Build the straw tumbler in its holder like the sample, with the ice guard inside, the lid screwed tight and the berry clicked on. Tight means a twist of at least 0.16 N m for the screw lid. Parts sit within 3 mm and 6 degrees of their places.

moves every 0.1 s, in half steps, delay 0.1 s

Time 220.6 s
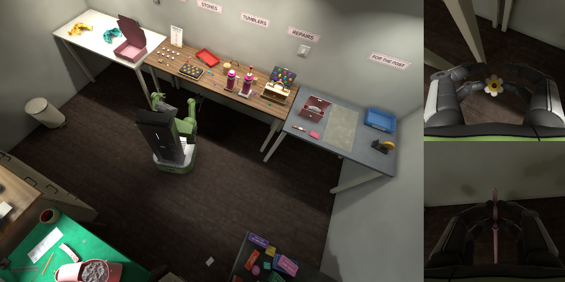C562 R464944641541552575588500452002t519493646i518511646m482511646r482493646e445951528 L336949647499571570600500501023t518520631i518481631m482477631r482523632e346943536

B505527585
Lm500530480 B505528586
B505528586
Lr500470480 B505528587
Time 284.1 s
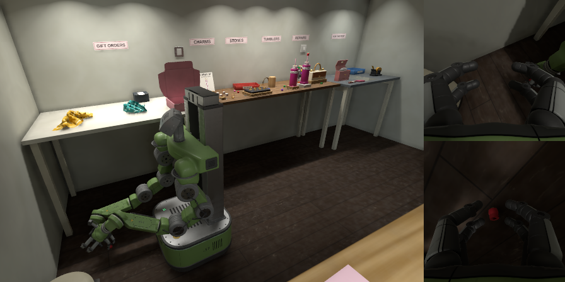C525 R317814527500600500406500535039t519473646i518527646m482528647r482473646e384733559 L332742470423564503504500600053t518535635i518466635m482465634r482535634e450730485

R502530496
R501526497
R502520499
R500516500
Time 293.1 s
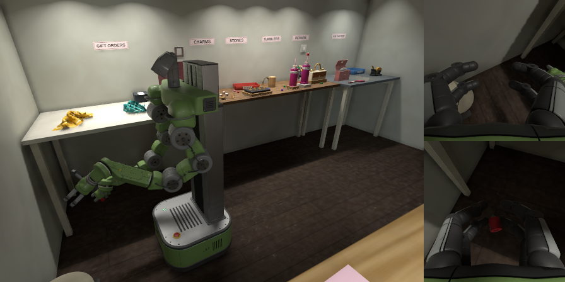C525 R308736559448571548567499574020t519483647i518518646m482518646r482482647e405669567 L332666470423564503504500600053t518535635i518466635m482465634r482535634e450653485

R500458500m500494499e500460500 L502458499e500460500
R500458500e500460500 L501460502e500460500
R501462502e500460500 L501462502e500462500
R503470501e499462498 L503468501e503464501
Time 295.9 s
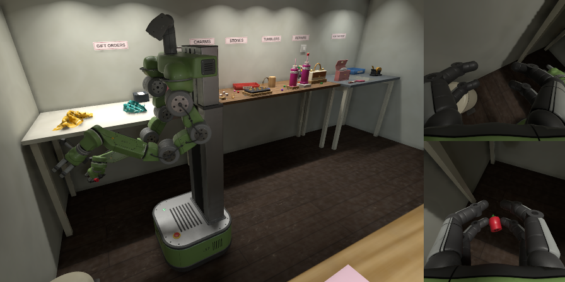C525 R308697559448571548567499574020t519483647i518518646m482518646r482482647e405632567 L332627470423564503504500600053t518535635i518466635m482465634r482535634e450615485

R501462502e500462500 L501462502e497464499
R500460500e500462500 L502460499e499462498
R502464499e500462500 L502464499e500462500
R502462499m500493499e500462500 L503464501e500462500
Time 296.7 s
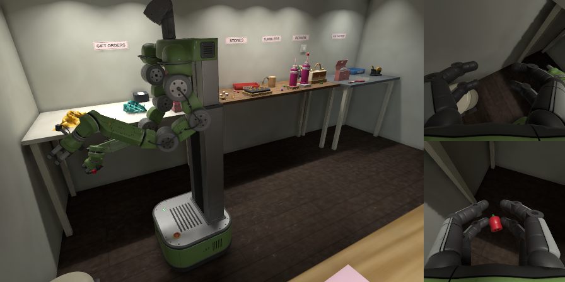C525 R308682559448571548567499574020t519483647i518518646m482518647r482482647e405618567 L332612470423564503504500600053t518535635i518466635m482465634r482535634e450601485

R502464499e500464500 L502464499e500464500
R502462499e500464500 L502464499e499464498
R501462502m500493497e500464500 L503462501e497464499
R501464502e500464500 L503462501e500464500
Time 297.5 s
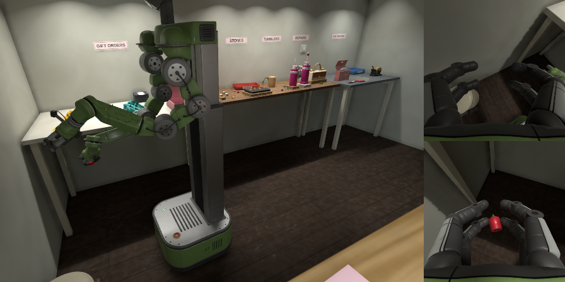C525 R308667559449571548567499574020t519483647i518518646m482518647r482482647e405603567 L332597470423564503504500600053t518535635i518466635m482465634r482535634e450586485

R501464502e500464500 L503464501e500464500
R501462502e500464500 L503464501e500464500
R500462500e500464500 L503462501e500464500
R502464499r500507498e500464500 L501464502e497466499
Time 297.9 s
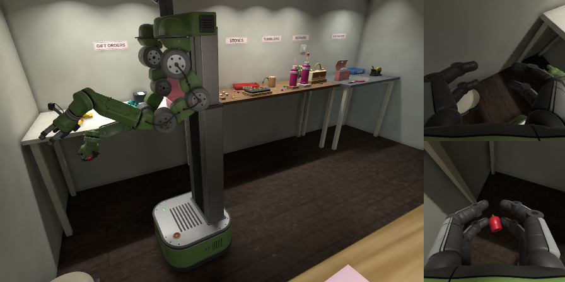C525 R308659559448571548567499574020t519483647i518518646m482518647r482482646e405595567 L332590470423564503504500600053t518535635i518466635m482465634r482535634e450579485

R502464499e500464500 L501464502e497466499
R501464502m500492497e500464500 L502464499e500464500
R501462502e500464500 L503462501e500464500
R502462499e500464500 L503462501e497464499
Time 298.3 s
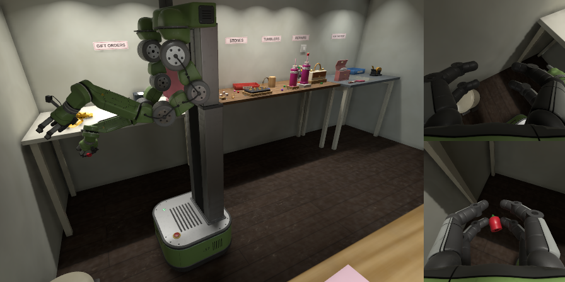C525 R308652559449571548567499574020t519483647i518518646m482518647r482482646e405587567 L332582469423564503504500600053t518535635i518466635m482465634r482535634e450571485

R502462499e500464500 L503464501e497464499
R501462502e500464500 L502462499e497464499
R501466502e500466500 L503466501e500466500
R503468501e500466500 L501466502e500466500
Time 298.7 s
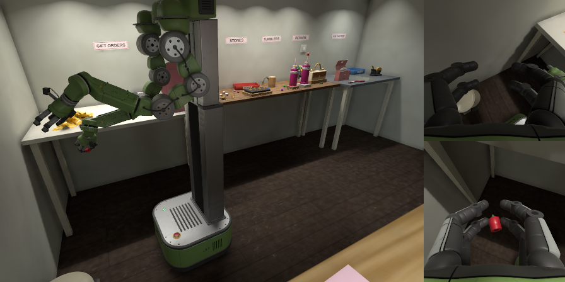C525 R308644559448571548567499574020t519483647i518518646m482518646r482482647e405580567 L332574469423564503504500600053t518535635i518466635m482465634r482535634e450564485

R502466499m500493498e500466500 L501466502e497466499
R500464500e500466500 L502464499e497466499
R500466500e500466500 L503468501e500468500
R503472501e499466498 L503472501e500470500
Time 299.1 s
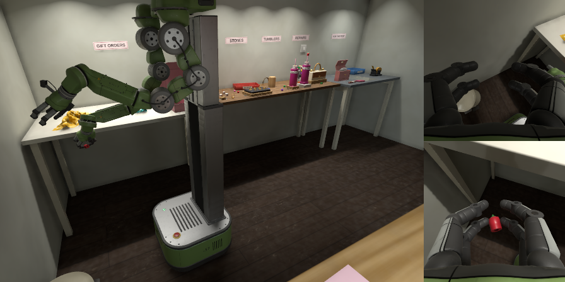C525 R308637559448571548567499574020t519483647i518518646m482518647r482482647e405573567 L332567469423564503504500600053t518535635i518466635m482465634r482535634e450557485

R503480501e497472499 L503480501e503474501
R502488499r500508498e499484498 L503488501e500484500
Re499492498
hold
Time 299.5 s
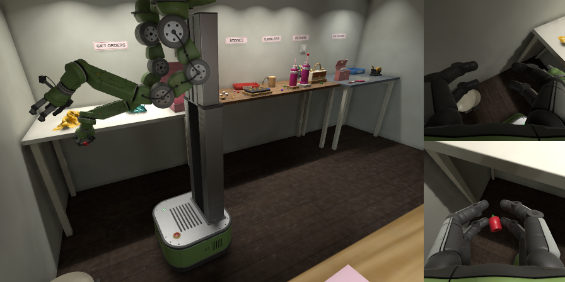C525 R309634559449571548567499574020t519483647i518518646m482518647r482482647e404567567 L332564470424564503504500600053t518535635i518466635m482465634r482535634e450551485

R501498502m500493498
R501498502
hold
Rr500508497
R502490496501498502500 L502496496
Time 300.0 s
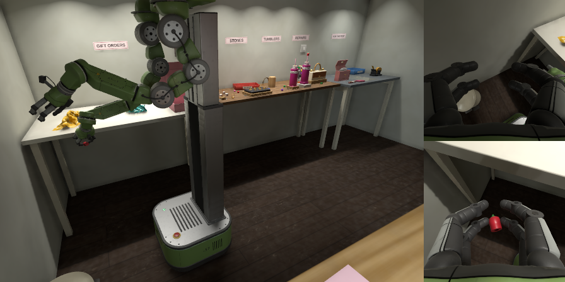C525 R308634559449571548567499574020t519483647i518518646m482518647r482482647e404567567 L332564470423564503504500600053t518535635i518466635m482465634r482535634e451551485

R503476485501492502500 L504494491500498500500
R502456471501486502500 L509490483499498503500
R502434460499480503500 L513488474499496503500
R500420449499476503500 L516484468499496503500
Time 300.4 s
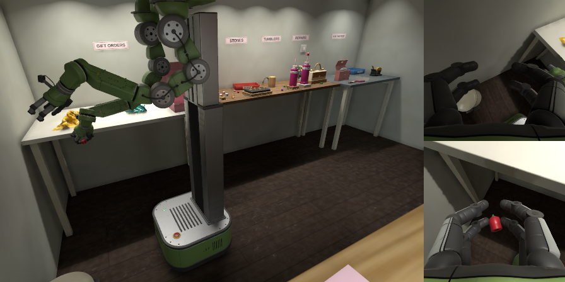C525 R308625553443570543560500580020t519483647i518518646m482518647r482482647e407566568 L333563466423563502503500600053t518535635i518466635m482465634r482535634e451551485

R501414442501474502500m500493497 L517482462500494504500
R499416436502472503500 L518482455500492504500
R500420433500470504500 L518480452499492503500
R500424428499466503500 L518478452499494503500
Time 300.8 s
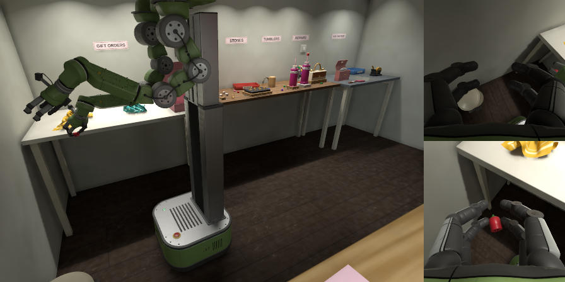C525 R307608539434569530542501591020t519483647i518518646m482518646r482482646e410563568 L337559457421561498498500600053t518535635i518466635m482465634r482535634e452551484

R499424427499466503500 L520478451500494504500
R499426427500466504500 L520478451500492504500
R499428424500464504500 L520480451499492505500
R499428424500464504500r500507498 L518480452499492505500
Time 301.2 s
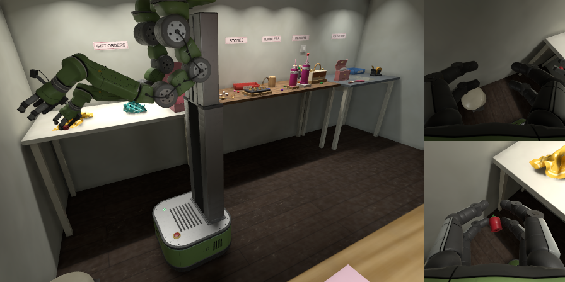C525 R307594525428567515521501598020t519483647i518518646m482518646r482482646e409561567 L340555447420559495494500600053t518535635i518466635m482465634r482535634e453550482

R499428427500464504500m500492498 L519480454499492503500
R499428427500466504500 L517480458499494503500
R498430429499466503500 L514482464499496503500
R497438437499468503500 L512486472499496503500
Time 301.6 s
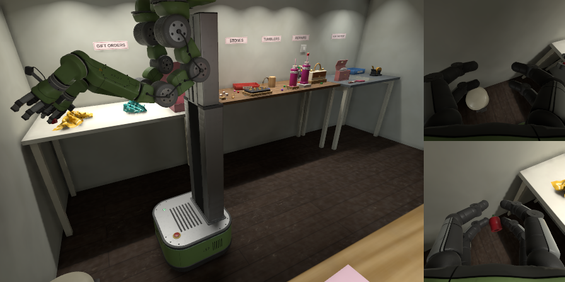C525 R306579508424565497496500600020t519483647i518518646m482518646r482482647e407558563 L343551437418557491489500599053t518535635i518466635m482465634r482535634e453549481

R499452452499476503500 L509490481499496503500
R502468468499484503500 L507494489
R501484486 L506496494
R501494497
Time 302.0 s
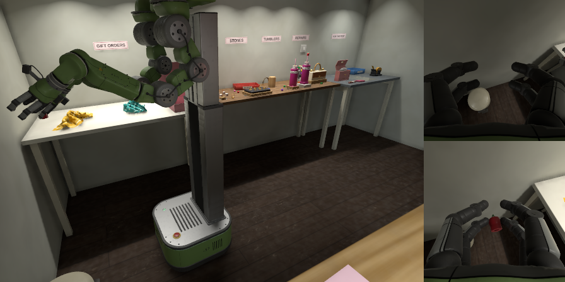C525 R305571498425564485480500598020t519483647i518518646m482518646r482482647e404555560 L344550433418556489487500599053t518535635i518466635m482465634r482535634e453549480

hold
hold
Rm500492498
hold
R504500502 L499500505
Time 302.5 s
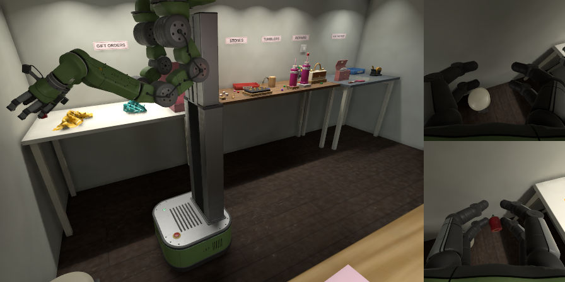C525 R305570498425564484480500598020t519483647i518518646m482518647r482482647e404555560 L344550433418556489487500599053t518535635i518466635m482465634r482535634e453549479

R505500504
hold
hold
hold
B498500500
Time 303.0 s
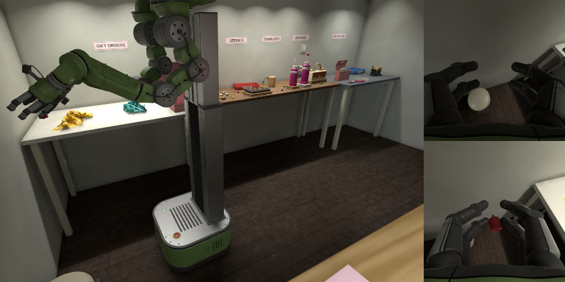C525 R305571498424564484480500598020t519483647i518518646m482518647r482482647e404555560 L344550434418556489487500599053t518535635i518466635m482465634r482535634e453549479

B493500500
B487500500
B480501500
L508494505 B473501499
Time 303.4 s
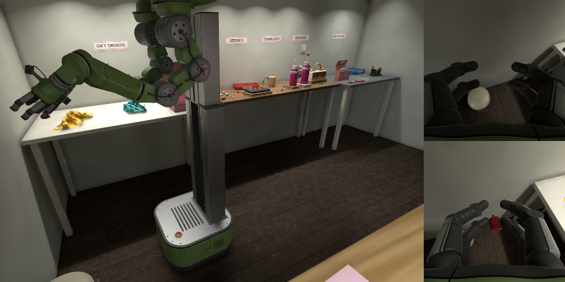C525 R309571500425564484480500598020t519483647i518518646m482518647r482482647e409555563 L348550435418556489487500599053t518535635i518466635m482465634r482535634e457549482

Rr500507497 B467501499
B461501499
B456501500
Rm500492497 B451501499
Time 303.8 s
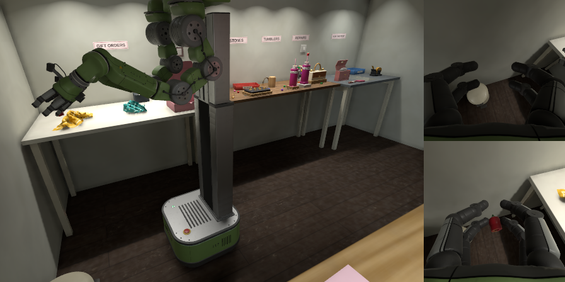C525 R324571508425564485480500598020t519483647i518518646m482518647r482482646e424555570 L362550443418556490487500599053t518535635i518466635m482465634r482535634e471549489

Rr500507498 B447501499
B442501499
B438501499
B434502499
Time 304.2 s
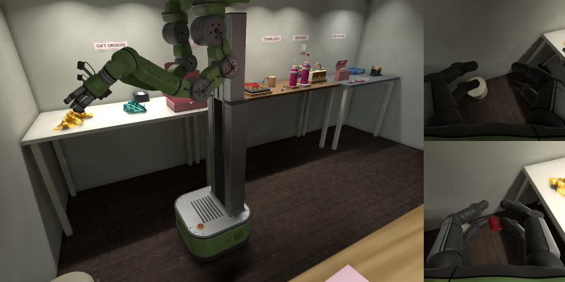C525 R342571517425564485480500598020t519483647i518518646m482517646r482482646e439555577 L381550452418556490488500599053t518535635i518466635m482465634r482535634e487549497

B432502499
Rm500493498r500508498 B429502499
B427501499
B426501499
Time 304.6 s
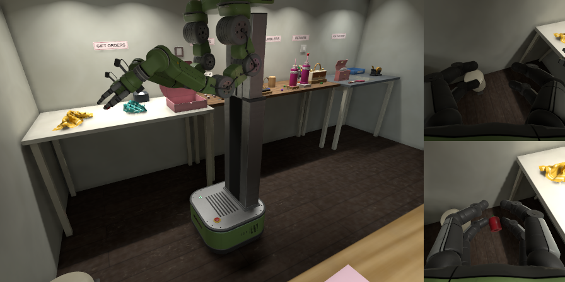C525 R369571531424564485481500598020t519483647i518518646m482517646r482482647e465555590 L407550465418556490488500599053t518535635i518466635m482465634r482535634e513549509

B425502498
B425502498
Rm500493498 B425502499
B427502499
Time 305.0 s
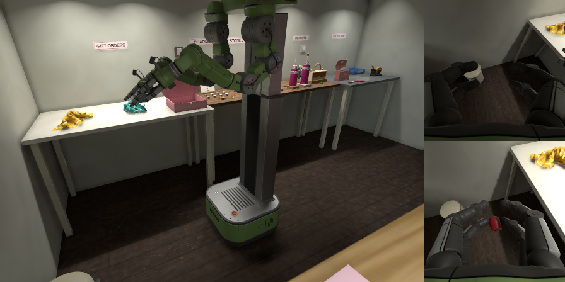C525 R398570546424564485481500598020t519483647i518518646m482518647r482482647e494555604 L435550480418556490488500599053t518535635i518466635m482465634r482535634e541549523

B428502499
B430502499
Rr500508497 B432501499
B435501499
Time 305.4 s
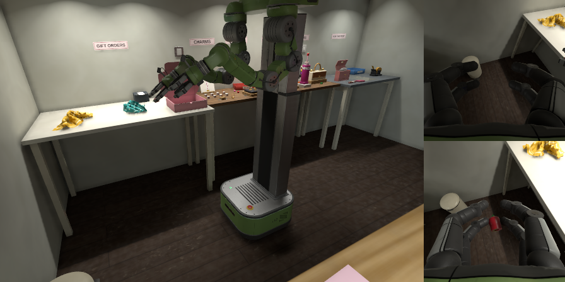C525 R425571559424564486481500598020t519483647i518518646m482518647r482482647e522555617 L463550493418556491489500599053t518535635i518466635m482465634r482535634e568549536

B439501499
B444502499
B448501499
Rr500508498 B453501499
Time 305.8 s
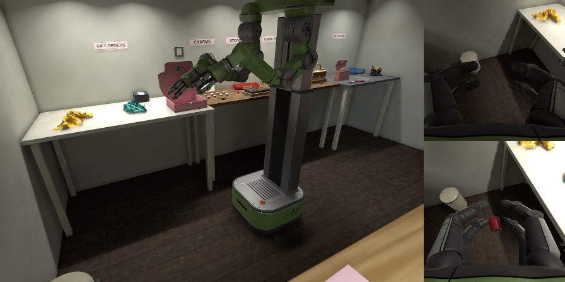C525 R451570572424564486482500598020t519483647i518518646m482518647r482482646e550555631 L488550506418556491489500599053t518535635i518466635m482465634r482535634e597549549

Rm500493497 B458501499
B464501499
B470501500
B476501500
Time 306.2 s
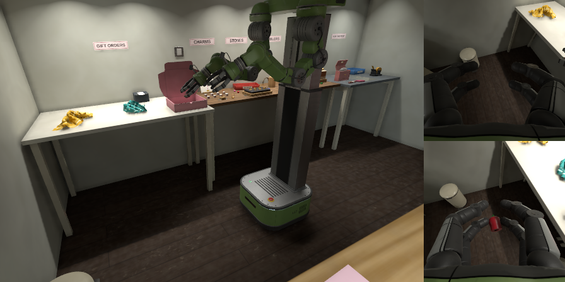C525 R465570579424564486482500598020t519483647i518518646m482518646r482482647e565555638 L502549513417556491489500599053t518535635i518466635m482465634r482535634e611549556

Rm500493498 B482500500
B489500499
B495500499
B499500497
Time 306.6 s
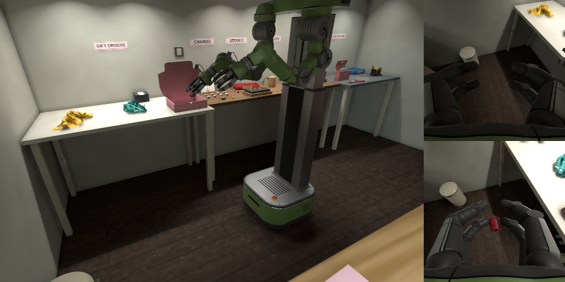C525 R470570581424563486482500598020t519483647i518518646m482518646r482482647e569555640 L507549515417556491489500599053t518535635i518466635m482465634r482535634e616549558

R497500499 B500498493
Rr500508497 B499497486
B498495479
B497494473
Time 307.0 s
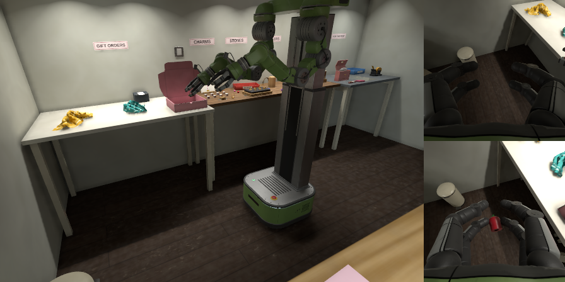C525 R468571586424564488485500599020t519483647i518518646m482518646r482482647e570555642 L503550519417556494492500600053t518535635i518466635m482465634r482535634e614549559

B497492468
B496491462
B496490456
Rm500492498 B496489450
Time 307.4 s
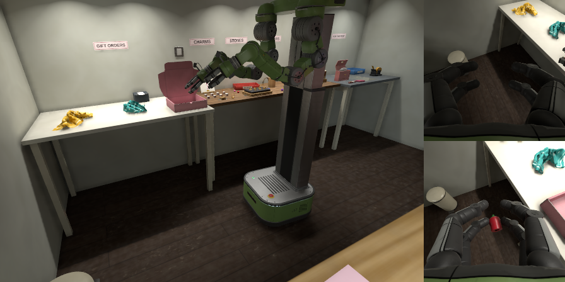C525 R465570606423564496495500600020t519483647i518518646m482518646r482483646e572555651 L494550536417556502502500600053t518535635i518466635m482465634r482535634e609549564

Rr500507498 B495487445
B494486441
B494486437
B494485432
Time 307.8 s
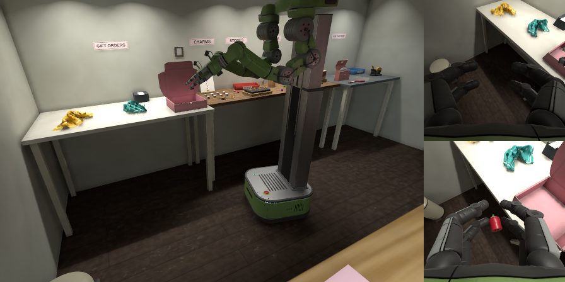C525 R464571638423564509512500599020t519483647i518518646m482518647r482482647e577555665 L481550565419556516519500598053t518535635i518466635m482465634r482535634e600549573

B493484428
Rm500492498 B492483425
B492482422
B492481419
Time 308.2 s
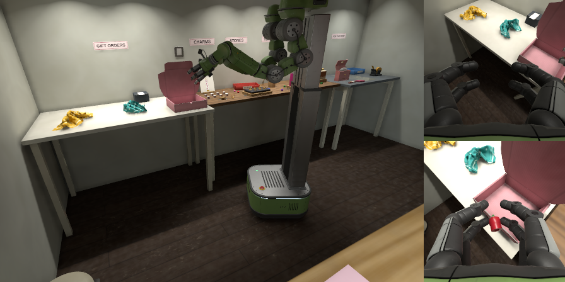C525 R472571680427564525533500595020t519483647i518518646m482518647r482482647e587555681 L472550605424556533539500592053t518535635i518466635m482465634r482535634e590549587

B492481417
Rr500507497 B492481415
B492481414
Rm500492497 B491481412
